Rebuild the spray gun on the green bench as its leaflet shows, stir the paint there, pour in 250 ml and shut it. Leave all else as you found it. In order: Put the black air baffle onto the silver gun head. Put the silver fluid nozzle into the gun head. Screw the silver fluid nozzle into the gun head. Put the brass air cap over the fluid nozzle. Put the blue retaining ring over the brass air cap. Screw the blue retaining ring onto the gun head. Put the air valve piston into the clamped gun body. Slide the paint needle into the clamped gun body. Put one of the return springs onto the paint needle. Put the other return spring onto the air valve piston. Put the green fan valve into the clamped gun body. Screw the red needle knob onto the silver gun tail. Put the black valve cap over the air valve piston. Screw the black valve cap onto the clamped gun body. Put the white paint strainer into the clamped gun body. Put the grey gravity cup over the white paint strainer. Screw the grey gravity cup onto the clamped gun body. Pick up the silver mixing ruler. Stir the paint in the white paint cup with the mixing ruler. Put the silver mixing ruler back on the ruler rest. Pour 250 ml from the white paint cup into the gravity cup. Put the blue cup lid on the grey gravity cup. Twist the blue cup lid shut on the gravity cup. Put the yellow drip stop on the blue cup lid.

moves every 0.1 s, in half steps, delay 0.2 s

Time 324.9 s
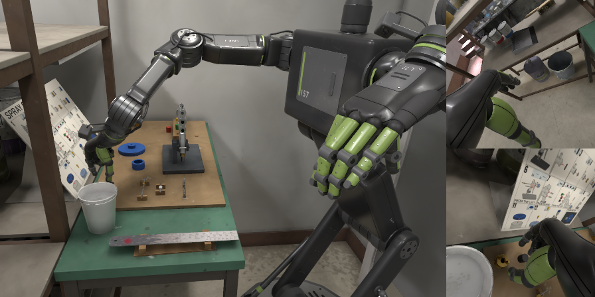C523 R417608452500600500417500556026t515518624i515575625m506543574r490540566l478539560e470528501 L541546346500600501592500539096t515512623i521394624m504394625r487393622l472396602e638511351

R501498503500500500500
hold
R501498503500498500500
R502500501496490498500
R503500504495482497500
R503498504493472496500
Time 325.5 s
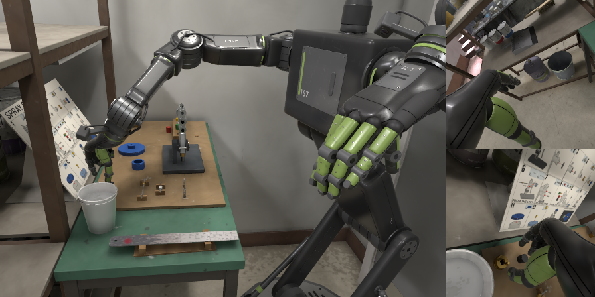C523 R416608452499600500419499558026t515518624i515575625m506543574r490540566l478539560e471529500 L541546346500600501592500539096t515512623i521394624m504394625r487393622l472396602e638511351

R503498504491460496500
R503498504491450496500
R500498504493444496500
R498496504496442498500e502486546
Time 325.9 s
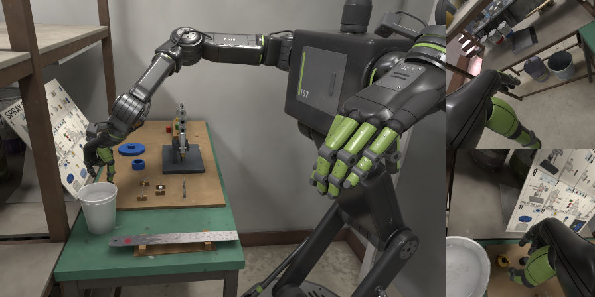C523 R417608452503600496408504540026t515518624i515575625m506543574r490540566l478539560e470527507 L541546346500600501592500539096t515512623i521394624m504394625r487393622l472396602e638511351

R500494504497442501500
R501492503500444504500
R503494504503446508500
R504494502503456508500
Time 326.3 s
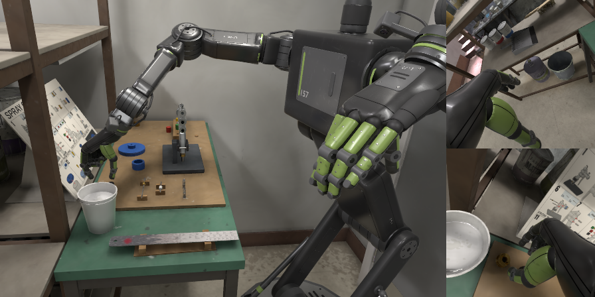C523 R417608452506600495400506498026t515518624i515575625m506543574r490540566l478539560e470525517 L541546346500600501592500539096t515512623i521394624m504394625r487393622l472396602e638511351

R504496502504466506500
R500502500503476504500
R500506500501484503500
R499504502
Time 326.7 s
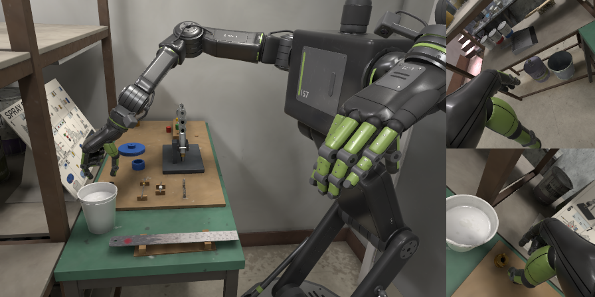C523 R417607452502600500406502465026t515518624i515575625m506543574r490540566l478539560e470524523 L541546346500600501592500539096t515512623i521394624m504394625r487393622l472396602e638511351

hold
hold
hold
R501512503499484502500
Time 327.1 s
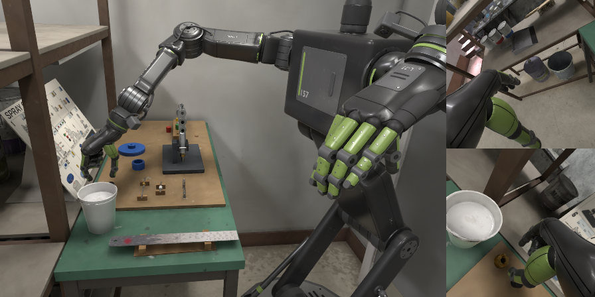C523 R416608452501600500409501459026t515518624i515575625m506543574r490540566l478539560e470525523 L541546346500600501592500539096t515512623i521394624m504394625r487393622l472396602e638511351

R499528502499470502500e500526509
R498544504500466500500e501542507
R499550502500468500500
R501550503499480502500
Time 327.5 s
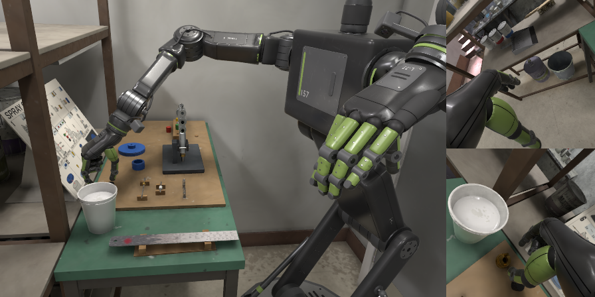C523 R416613452500600501416500446026t515518624i515575625m506543574r490540566l478539560e470527524 L541546346500600501592500539096t515512623i521394624m504394625r487393622l472396602e638511351

R502540501
R504530502
R502522501
R501510503
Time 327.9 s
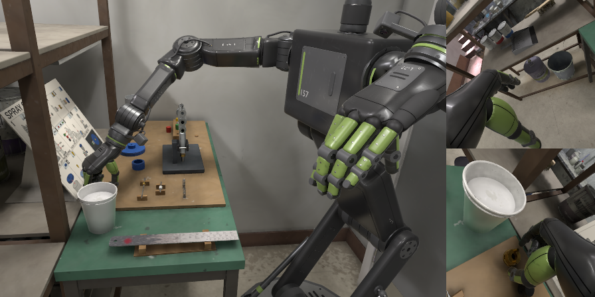C523 R416623452500600501423500436026t515518624i515575625m506543574r490540566l478539560e470535523 L541546346500600501592500539096t515512623i521394624m504394625r487393622l472396602e638511351

R501502503
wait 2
Rt500505500i500496500
hold
Rt500505500
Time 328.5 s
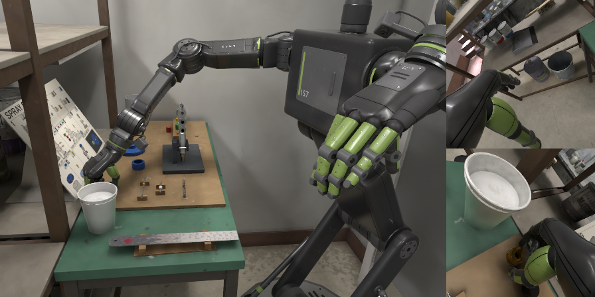C523 R416625452500600500423500437026t515518624i515575625m506543574r490540566l478539560e470537522 L541546346500600501592500539096t515512623i521394624m504394625r487393622l472396602e638511351

Rt500504500i500496500
Rt500504500
Rt500504500i500496500
Rt500504500i500496500
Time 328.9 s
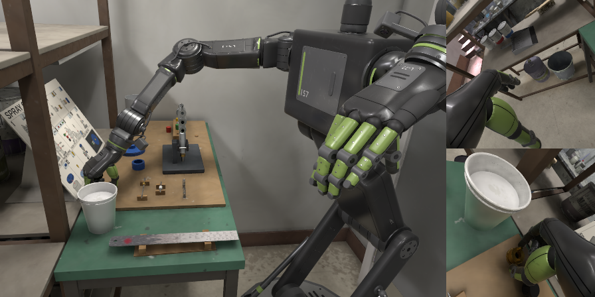C523 R416625452500600500423500437018t515524624i515571625m506543574r490540566l478539560e470537522 L541546346500600501592500539096t515512623i521394624m504394625r487393622l472396602e638511351

Rt500504500
Rt500499500i500496500
Rt501507498i501494498m500500499r500500499l500500499
Rt501516495i502486496m500500497r500500497l501500497
Rt502523492i503480493
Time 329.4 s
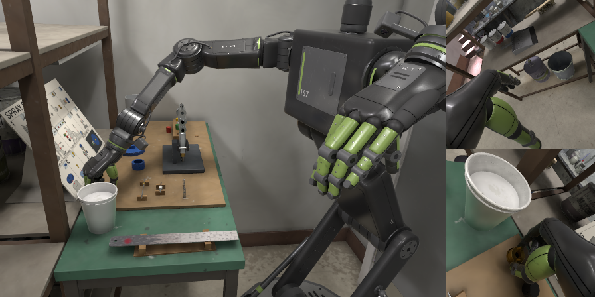C523 R416625452499600500423500437013t515527625i515567625m506543574r490540566l478539560e470537522 L541546346500600501592500539096t515512623i521394624m504394625r487393622l472396602e638511351

Rt502522493m500500497r500500497l501501497
Rm500500497r500500497l501500497
R501488503m500500497r500500497l500500498
R501470503m500500497r500500497l500500498
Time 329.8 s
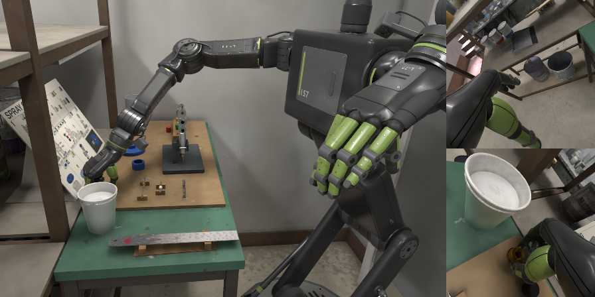C523 R416625452499600500423500437010t515530624i515566625m506544571r490540563l479539557e470537522 L541546346500600501592500539096t515512623i521394624m504394625r487393622l472396602e638511351

R500454513497508492500
R498450535496520480500m500500497r500501497l500501498
R498454562494530468500
R501460588491536460500m500500497l500501498
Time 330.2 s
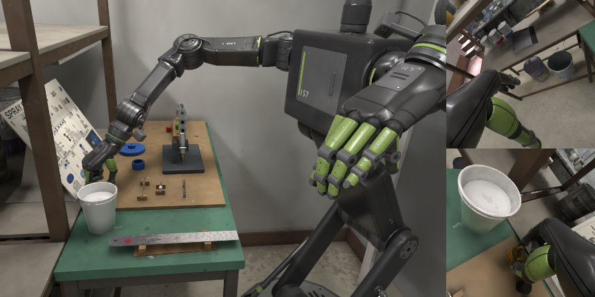C523 R416619454504600499420502440010t515530624i515566625m507544567r490540559l479540554e470534524 L541546346500600501592499539096t515512623i521394624m504394625r487393622l472396602e638511351

R504466605491540455500m500501498r500501499
R509470614491542455500
R514472616491542455500
R518474618491542455500m500501499r499501499l500501499
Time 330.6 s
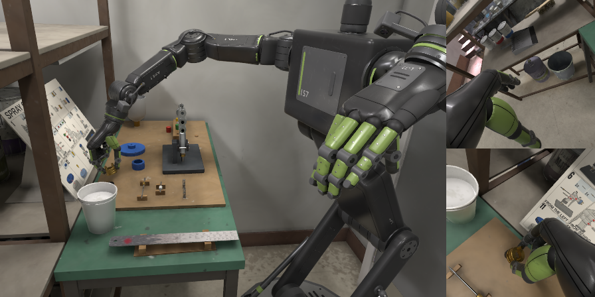C523 R417611472531594489411525463010t515530624i515566625m507544564r490541557l478541552e473530536 L541546346500600501592500539096t515512623i521394624m504394625r487393622l472396602e638511351

R520476617491542455500
R522478618492542454500e525498548
R526478615492540454500
R531476613493540456500
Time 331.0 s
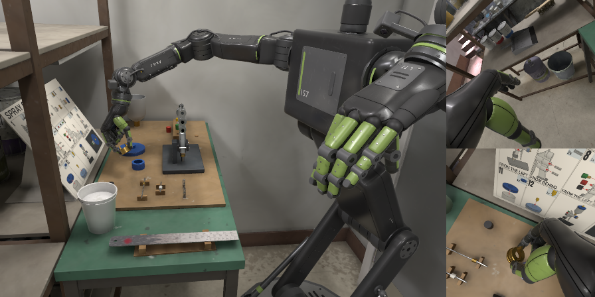C523 R422605496553579469415552488011t515530624i515566625m507545563r490542556l478542551e479531551 L541546346500600501592500539096t515512623i521394624m504394625r487393622l472396602e638511351

R535478613493542456500
R537478610491542455500
R542478605491542455500
R546478601491540455500
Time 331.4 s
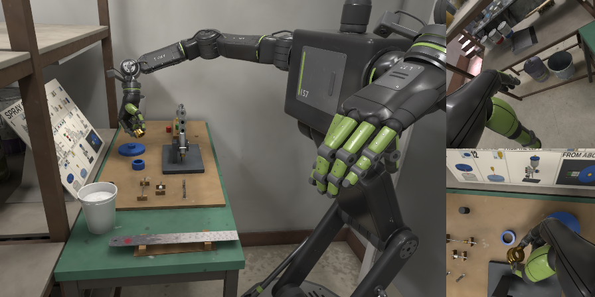C523 R428600517562560449433574505011t515530624i515566625m507545563r490542556l478542551e485531560 L541546346500600501592500539096t515512623i521394624m504394625r487393622l472396602e638511351

R551478596491540455500
R553478591493540456500
R556478586494540454500
R558478576491542455500
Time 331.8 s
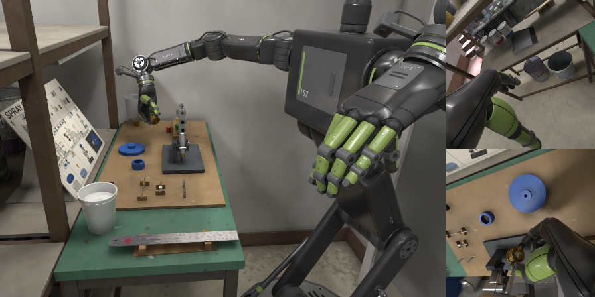C523 R438594540556532424469594516011t515530624i515566625m507545563r490542556l478542551e491533568 L541546346500600500592500539096t515512623i521394624m504394625r487393622l472396602e638511351

R560480563490540457500
R560482550492538458500
R554486531493534461500
R544490511493528470500
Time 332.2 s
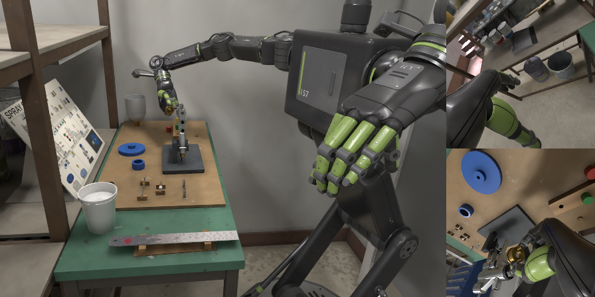C523 R450589555537511408505599514011t515530624i515566625m507545563r490542556l478542551e499534575 L541546346500600500592500539096t515512623i521394624m504394625r487393622l472396602e638511351

R531494491495520478500
R520496477498514486500
R510496476499508493500
R504496487
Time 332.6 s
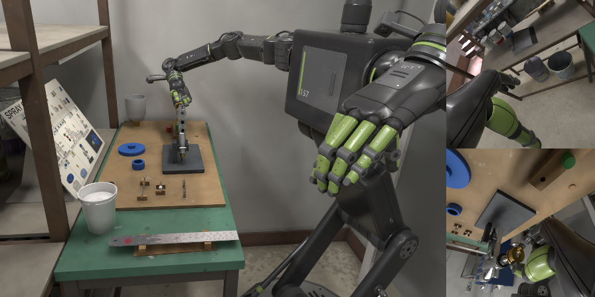C523 R458588556519501402528596507011t515530624i515566625m507545563r490542556l478542551e508533581 L541545346500600500592500539096t515512623i521394624m504394625r487393622l472396602e638511351

hold
hold
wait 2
R501498498
R502500496
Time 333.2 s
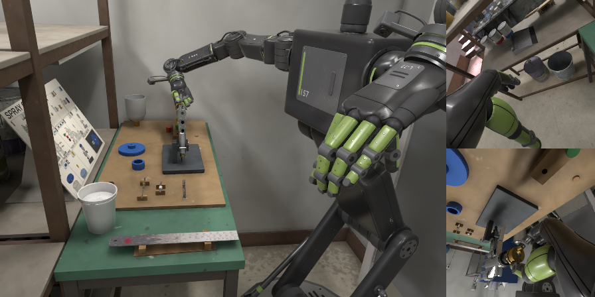C523 R458587554517501401530595506011t515530624i515566625m507545563r490542556l478542551e511533583 L541545346500600500592500539096t515512623i521394624m504394625r487393622l472396602e638511351

hold
R501498498
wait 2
R502498496501500498500
R503498490
R504498488503502499500
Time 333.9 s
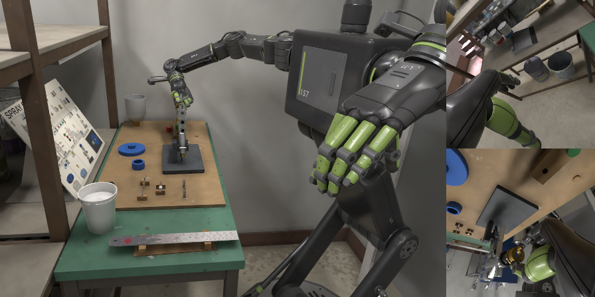C523 R458587554517501401530595506011t515530624i515566625m507545563r490542556l478542551e511533583 L541545346500600500592500539096t515512623i521394624m504394625r487393622l472396602e638511351

R504498488505502498500
R504496488
R504496488503502499500
R504498488
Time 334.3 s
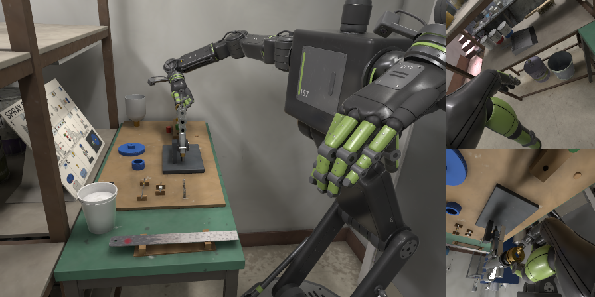C523 R459588552516502401531595507011t515530624i515566625m507545563r490542556l478542551e512532584 L541545346500600500592500539096t515512623i521394624m504394625r487393622l472396602e638511351

R504498488
R504498488
R502498487503500499500
R502498487
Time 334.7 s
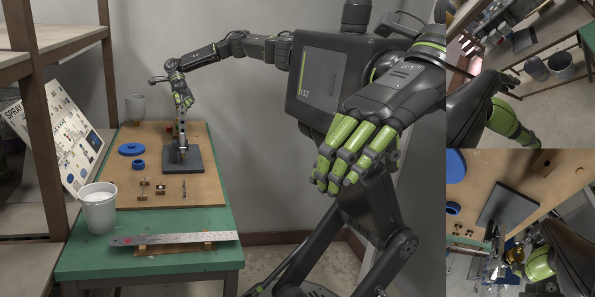C523 R459588549515503401532594508011t515530624i515566625m507545563r490542556l478542551e514532585 L541545346500600500592500539096t515512623i521394624m504394625r487393622l472396602e638511351

R504498488
R503498490
R502498492
hold
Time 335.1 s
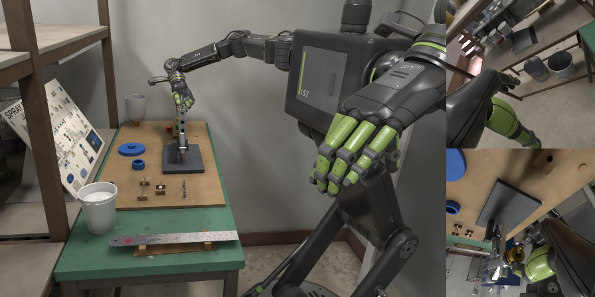C523 R460588547516505401532594509011t515530624i515566625m507545563r490542556l478542551e515532585 L541545346500600500592500539096t515512623i521394624m504394625r487393622l472396602e638511351

R501498498
hold
hold
hold
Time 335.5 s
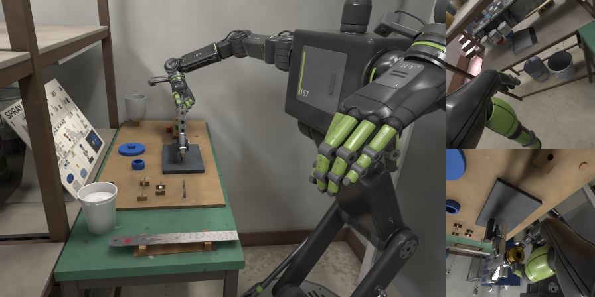C523 R460588547515505401532594509011t515530624i515566625m507545563r490542556l478542551e515532585 L541545347500600500592500539096t515512623i521394624m504394625r487393622l472396602e638511351

hold
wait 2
R500498500499500502500
R499498502
hold
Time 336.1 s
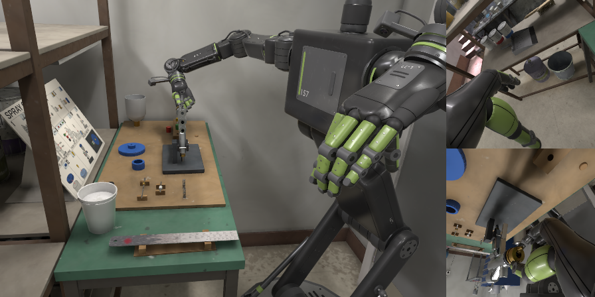C523 R460588547515504401532594509011t515530624i515566625m507545563r490542556l478542551e515532585 L541545346500600500592500539096t515512623i521394624m504394625r487393622l472396602e638511351

R501498498
R502498496
R502498496
R501498494
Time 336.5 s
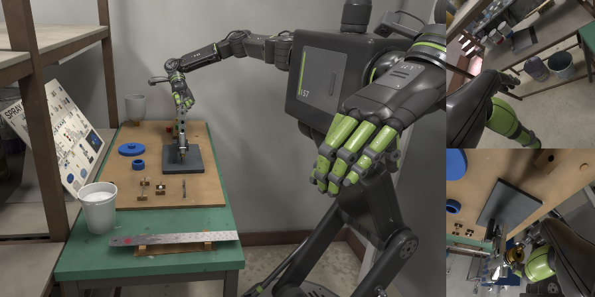C523 R460588547516504401532594509011t515530624i515566625m507545563r490542556l478542551e515532585 L541545346500600500592500539096t515512623i521394624m504394625r487393622l472396602e638511351

R501498494
R501498498
hold
hold
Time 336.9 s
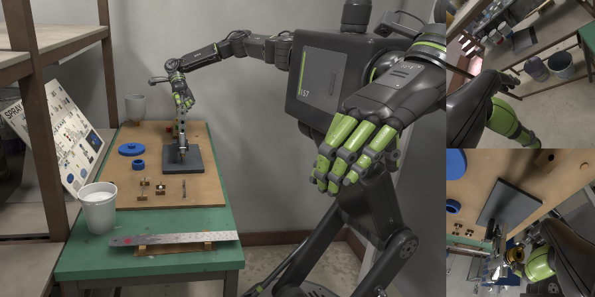C523 R460588547515504401532594509011t515530624i515566625m507545563r490542556l478542551e515532585 L541545346500600500592500539096t515512623i521394624m504394625r487393622l472396602e638511351

hold
hold
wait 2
R501498498497500501500
R501500503496502500500
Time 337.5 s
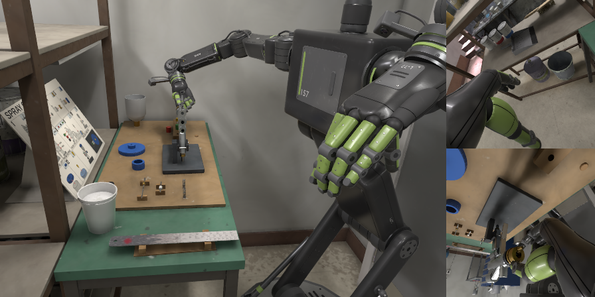C523 R460588547515504401532594509011t515530624i515566625m507545563r490542556l478542551e515532585 L541545346500600500592500539096t515512623i521394624m504394625r487393622l472396602e638511351

R501500503494502499500
R501500498
hold
R503498495
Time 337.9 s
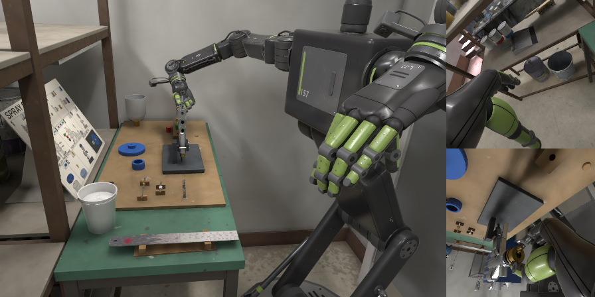C523 R460588547515501401532595506011t515530624i515566625m507545563r490542556l478542551e515532585 L541545346500600500592500539096t515512623i521394624m504394625r487393622l472396602e638511351

R503498495
hold
R500498496
hold
